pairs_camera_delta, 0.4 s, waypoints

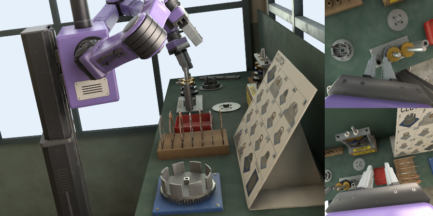R 112 -219 1344, 64 75 19, -9 32 -94, 34. L 104 -170 1737, 41 91 7, -57 32 -76, 20. Base. Camera 1341, -13 -94 -30

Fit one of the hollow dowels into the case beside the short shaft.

R: position x=+0 y=+0 z=+0 rotation rx=+0.1 ry=+0.0 rz=+0.0 | L: position x=-3 y=-8 z=-1 rotation rx=+12.5 ry=-6.9 rz=+16.2 | base forward=+0 left=+0 turn_left=+0.0
